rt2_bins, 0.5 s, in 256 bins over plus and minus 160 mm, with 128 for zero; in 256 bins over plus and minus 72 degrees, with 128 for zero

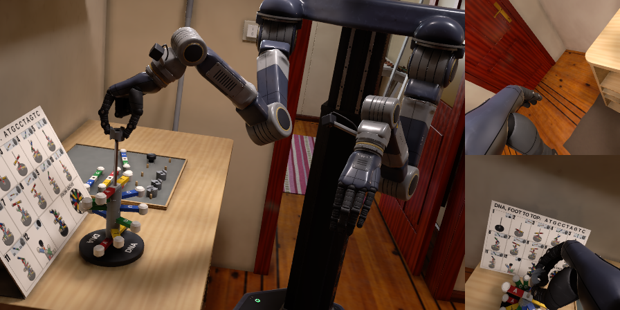R 596 -364 1050, 33 4 -94, 16 -99 1, 24, tips 15 27 124, 24 65 125, 6 66 125, -10 43 56, -22 42 51. L 472 126 951, 0 0 -100, -100 0 0, 96, tips 15 12 123, 21 -106 124, 4 -106 125, -13 -107 122, -28 -104 102. Base. Camera 1460 254 1417, -87 -35 -35, -41 90 12

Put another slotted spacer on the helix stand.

0 128 128 121 128 128 128 230 128 128 128 128 128 128 128 128 128 128 128 128 128 128 128 128 128 128 128 128 128 0 128 128 128 128 128 128 128 128 128 128 128 128 128 128 128 128 128 128
